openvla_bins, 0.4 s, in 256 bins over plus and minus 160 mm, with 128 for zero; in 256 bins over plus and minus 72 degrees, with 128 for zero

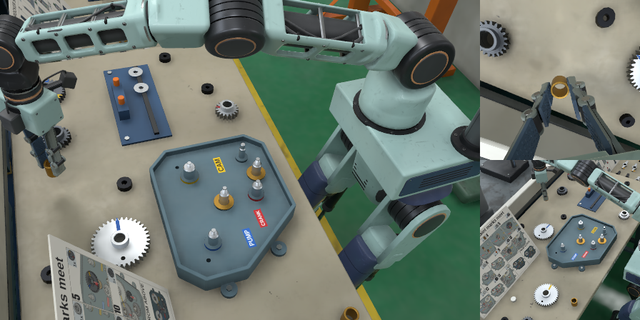R -378 3 936, -7 65 76, 86 42 -28, 27. Base. Camera 828, 7 -65 -75

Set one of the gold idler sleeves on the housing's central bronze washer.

128 126 125 128 128 128 25 128 128 128
